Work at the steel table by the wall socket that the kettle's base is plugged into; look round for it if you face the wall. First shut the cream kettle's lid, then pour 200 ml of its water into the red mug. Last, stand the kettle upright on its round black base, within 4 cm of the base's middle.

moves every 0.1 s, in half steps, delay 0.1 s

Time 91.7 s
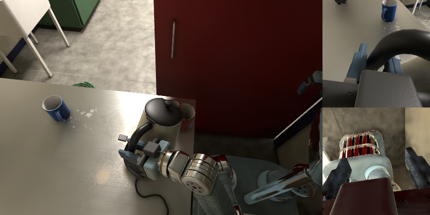C557 R685698392500600500599500486094e691666317 L476640300415534539548525584031e560689255

L514460498475498517500e507482517
L515462509473498518500
L518464516474500520500
L520464522474500520500
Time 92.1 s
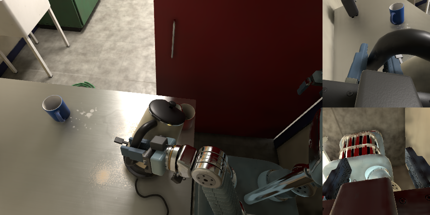C557 R685698392500600500599500486094e691666317 L479634300410528532543548577028e562687257

L524466525472500521500
L525468528472498521500
L529470531474498520500
L532472534474500520500
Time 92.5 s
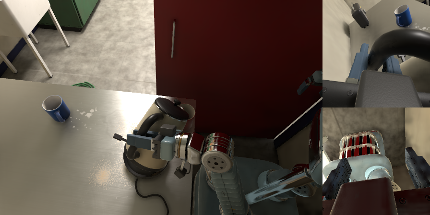C557 R685698392500600500599500486094e691666317 L483629306406520526533569565027e565685259

L533476536474500520500
L534480540472500521500
L534484538472500521500
L533486536473502518500
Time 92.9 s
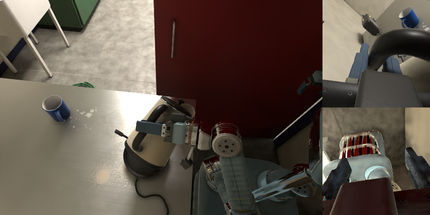C557 R685698392500600500599500486094e691666317 L489626313403511523521585549027e569684260

L527490528478502516500e507502497
L520492522481500512500e505502496
L513494514487500510500e503502497
Le502502499
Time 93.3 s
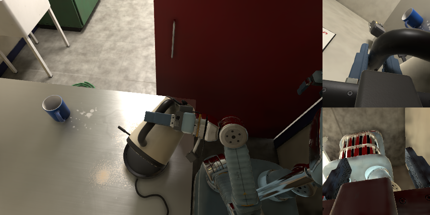C557 R685698392500600500599500486094e691665317 L493625318403505522513592537027e571684259

hold
L503492497498500501500
hold
hold
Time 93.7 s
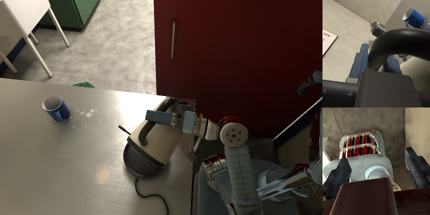C557 R685698392500600500599500486094e691666317 L493625318403505522513593536027e571684259

hold
hold
hold
hold
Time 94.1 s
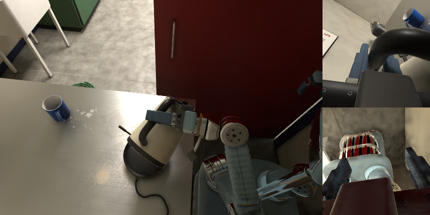C557 R685698392500600500599500486094e691666317 L493625318403505522512593536027e571684259

hold
hold
hold
L502494499499500503500
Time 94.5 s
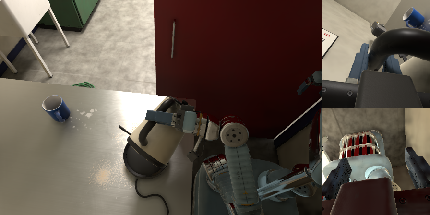C557 R685698392500600500599500486094e691666317 L493625318403505522513593536027e571684259

hold
hold
hold
L502492499500500500500
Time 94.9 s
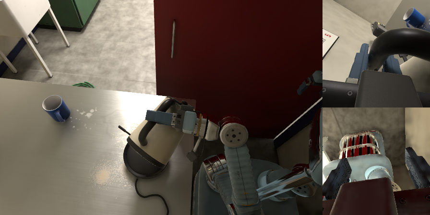C557 R685698392500600500599500486094e691666317 L493626318403504522512593535027e571684259

hold
hold
hold
hold
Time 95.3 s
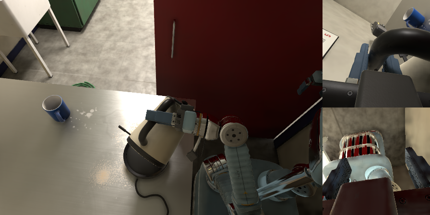C557 R685698392500600500599500486094e691666317 L493626318403504522512593535027e571684259

hold
hold
hold
hold
